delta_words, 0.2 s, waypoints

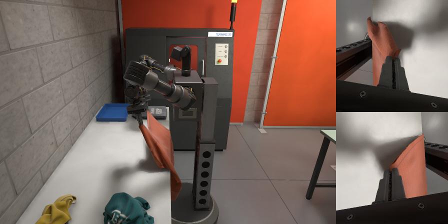R -170 719 1766, 24 97 0, 97 -24 1, 2. L -165 610 1275, 23 97 -6, -96 24 16, 2. Base. Camera 934, 0 39 92, 100 -1 0

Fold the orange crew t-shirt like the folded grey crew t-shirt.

R right 0 open 2 L right 0 tipaway 0 close 2 B551500500
